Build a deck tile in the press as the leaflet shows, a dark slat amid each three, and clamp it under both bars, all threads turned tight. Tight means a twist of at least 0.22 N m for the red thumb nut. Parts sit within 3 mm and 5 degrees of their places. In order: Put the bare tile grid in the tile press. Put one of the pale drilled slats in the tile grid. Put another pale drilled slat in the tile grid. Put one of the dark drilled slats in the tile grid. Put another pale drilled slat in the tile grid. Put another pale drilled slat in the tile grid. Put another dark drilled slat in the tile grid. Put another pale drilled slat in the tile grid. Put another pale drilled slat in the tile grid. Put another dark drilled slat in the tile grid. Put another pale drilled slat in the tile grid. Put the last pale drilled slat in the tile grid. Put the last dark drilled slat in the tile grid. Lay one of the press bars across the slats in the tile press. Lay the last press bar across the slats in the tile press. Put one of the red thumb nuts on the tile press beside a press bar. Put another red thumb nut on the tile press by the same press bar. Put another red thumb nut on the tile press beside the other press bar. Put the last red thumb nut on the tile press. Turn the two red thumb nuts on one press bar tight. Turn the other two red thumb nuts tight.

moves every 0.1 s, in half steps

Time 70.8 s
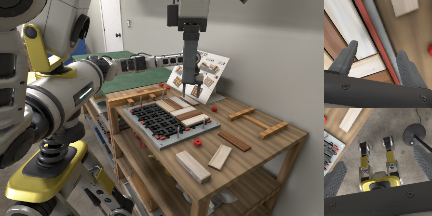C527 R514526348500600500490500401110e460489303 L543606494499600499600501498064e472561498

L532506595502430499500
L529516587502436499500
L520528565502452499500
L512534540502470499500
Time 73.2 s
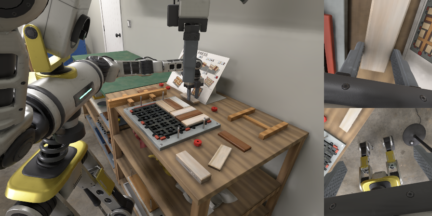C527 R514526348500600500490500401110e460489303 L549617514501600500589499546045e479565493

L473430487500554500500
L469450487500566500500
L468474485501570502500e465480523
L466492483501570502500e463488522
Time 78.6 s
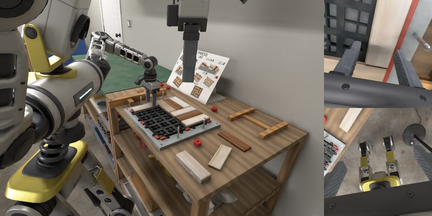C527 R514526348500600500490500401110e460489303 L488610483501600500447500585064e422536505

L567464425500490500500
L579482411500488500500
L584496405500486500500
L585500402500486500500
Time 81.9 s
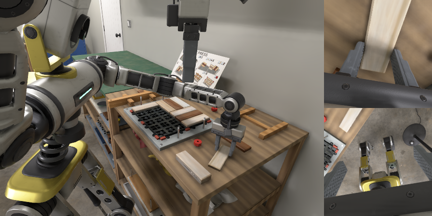C527 R514526348500600500490500401110e460489303 L564623399501600500418501557045e507572444

hold
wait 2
L498474501e506482505
L497444503
L491416511
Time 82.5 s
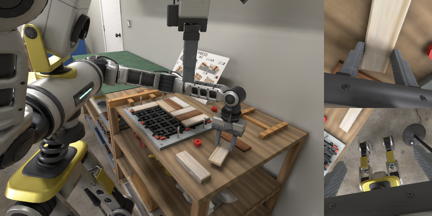C527 R514526348500600500490500401110e460489303 L563615399501600500418501557045e508569445

L477404522498504501500
L455418545501508502500
L435444566501512502500e475478594
L422472581500514500500e460470615
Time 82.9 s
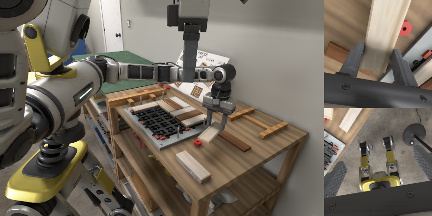C527 R514526348500600500490500401110e460489303 L553600410501600500422501563045e506563459

L416492587501516502500e448476615
L412502588499516504500e436494606
L414504587499516503500e429500595
L414502587501514502500e418496593
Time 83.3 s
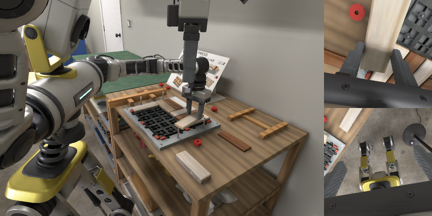C527 R514526348500600500490500401110e460489303 L534599429501600500430501572045e492560482

L414502587501516502500
L414502587501516502500
L414502587501516502500
L416504587501516502500
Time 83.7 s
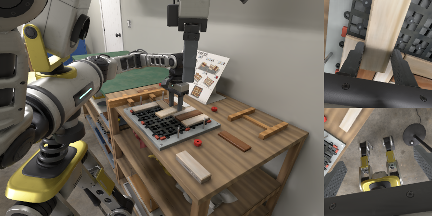C527 R514526348500600500490500401110e460489303 L518599446501600500438501578045e471557499

L417508584501516502500
L425524576500514500500
L436542564500510500500
L461550542501506502500
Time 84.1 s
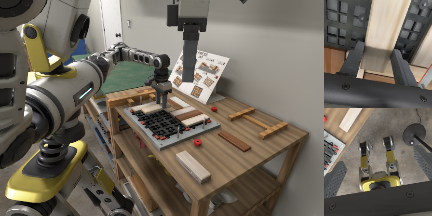C527 R514526348500600500490500401110e460489303 L500606463501600500446500584045e445550507

L483546518
L495528506500502500500
hold
hold
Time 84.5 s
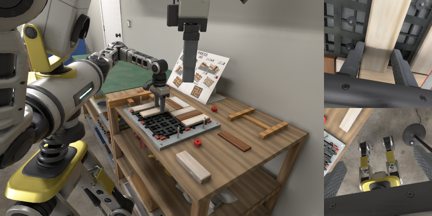C527 R514526348500600500490500401110e460489303 L499611465501600500448500585045e441548508

L500500500
L500502500
L499510498501498502500
L499518498
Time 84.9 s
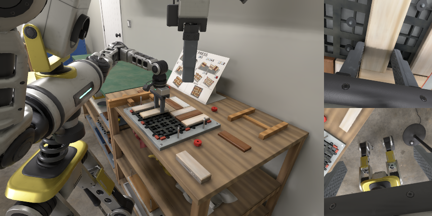C527 R514526348500600500490500401110e460489303 L499612464500600500447500585045e442549508

L500518500
L500514500
L500510500498500501500
L500508500498500501510
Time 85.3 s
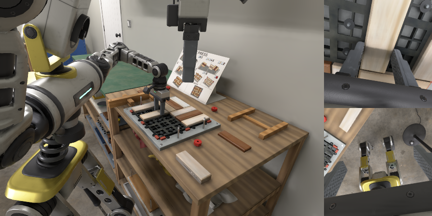C527 R514526348500600500490500401110e460489303 L499616465500600500447500585045e442549508

L500504500500500500509
hold
hold
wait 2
L501472502500496500500
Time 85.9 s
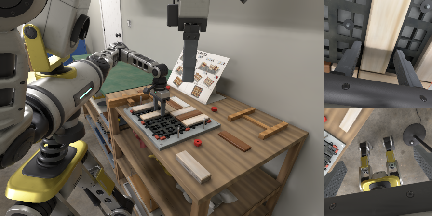C527 R514526348500600500490500401110e460489303 L499616465500600500447500585054e442549508

L500442506500488500510
L497430518500466500500
L497436530500446500500
L497456539500434500500
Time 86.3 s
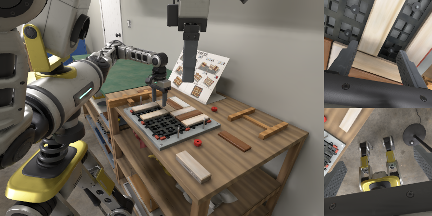C527 R514526348500600500490500401110e460489303 L499602468500600500428500570064e438547508

L498476540500430500500
L498490540500428500500
L495498539501428502500
L495502539501428502500e479500500
